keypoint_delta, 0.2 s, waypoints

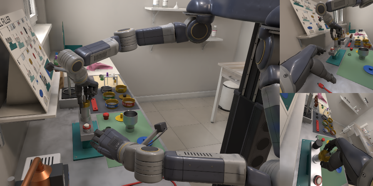R -213 420 837, 0 100 0, 22 0 98, 39, tips 15 19 124, 25 72 125, 6 72 125, -10 43 56, -22 42 51. L -59 444 585, -6 74 67, 81 43 -39, 96, tips 15 12 123, 21 -106 124, 4 -106 125, -13 -107 122, -28 -104 102. Base. Camera 619, 2 40 92, 100 -5 0

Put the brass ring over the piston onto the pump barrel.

R499500500501501495501501505t500497500i500504500m500504500r500500500l501500500 L500500500 B500500500
